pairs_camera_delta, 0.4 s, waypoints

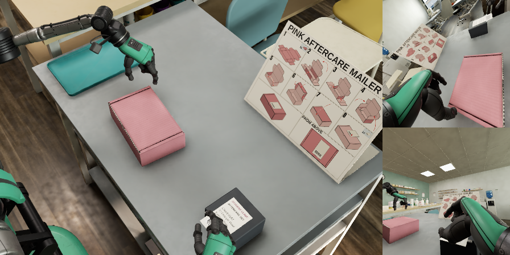R 31 228 1031, -21 -45 87, 58 -77 -26, 16, tips 15 25 124, 15 69 125, 6 43 74, -10 40 66, -21 39 60. L -150 -151 1322, 3 67 74, -96 -17 20, 42, tips 15 -8 124, 15 -86 126, 6 -44 74, -10 -41 65, -21 -39 59. Base. Camera 1895, 0 -63 -78

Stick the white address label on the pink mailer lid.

R: position x=+27 y=+65 z=-1 rotation rx=+3.3 ry=-1.1 rz=-1.1 grip=+1 thumb thumb_x=+0 thumb_y=+0 thumb_z=+0 index index_x=+0 index_y=+0 index_z=+0 middle middle_x=+0 middle_y=+0 middle_z=-1 ring ring_x=+0 ring_y=+0 ring_z=+0 little little_x=+0 little_y=+0 little_z=+0 | L: position x=-6 y=+11 z=-14 rotation rx=+2.8 ry=-0.3 rz=+2.0 grip=+1 thumb thumb_x=+0 thumb_y=+0 thumb_z=+0 index index_x=+0 index_y=+0 index_z=+0 middle middle_x=+0 middle_y=+0 middle_z=+0 ring ring_x=+0 ring_y=+0 ring_z=+0 little little_x=+1 little_y=+0 little_z=+0 | base forward=+0 left=+0 turn_left=+0.0
